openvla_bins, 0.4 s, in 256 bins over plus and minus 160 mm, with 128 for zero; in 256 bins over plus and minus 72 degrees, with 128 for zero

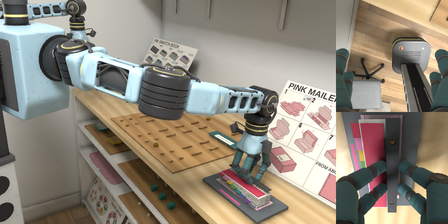R 228 176 884, -4 93 36, 84 -16 51, 14, tips 19 -14 132, 19 16 132, -19 16 131, -19 -15 131. L -374 -211 1334, -4 93 36, 79 25 -56, 112, tips 19 66 131, 19 -66 131, -19 -66 131, -19 66 131. Base. Camera 538, 4 -93 -36

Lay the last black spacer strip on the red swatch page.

129 112 124 128 128 128 115 128 109 129 128 147 128 128 145 128 128 110 128 128 128 128 128 128 128 255 128 128 128 128 128 128 128 128 128 128 128 128 128 128 128
